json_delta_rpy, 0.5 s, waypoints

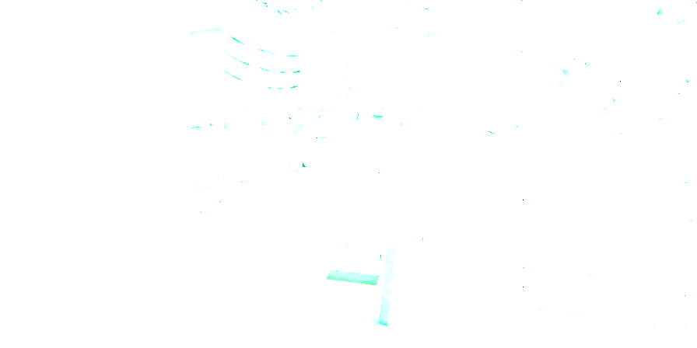R 432 -89 179, 0 0 -100, 0 -100 0, 128. L 353 304 127, 0 0 -100, 45 89 0, 28. Base. Camera -231 837 403, 73 -58 -36, -62 -79 1

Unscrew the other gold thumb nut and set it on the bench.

{"right": {"position": {"x": -0.1, "y": 0.0, "z": 0.0}}, "left": {"position": {"x": 0.1, "y": -0.2, "z": 0.5}, "rotation": {"roll": 0.1, "pitch": -0.2, "yaw": -2.6}, "grip": 0.10}, "base": {"forward": -0.1, "left": 0.0, "turn_left": 0.0}}
